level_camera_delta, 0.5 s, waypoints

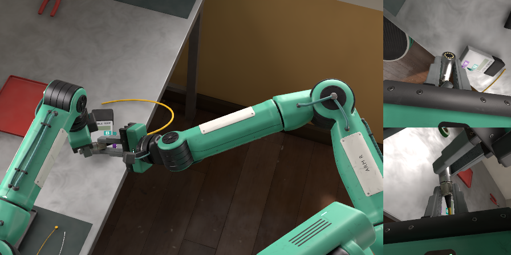R -168 1213 786, -85 42 33, -17 -80 57, 19. L -213 1209 775, 10 99 4, -30 -1 95, 22. Camera 1345, 3 82 57, 100 -4 0

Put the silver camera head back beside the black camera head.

R499499503424500478490 L501500501500500500478
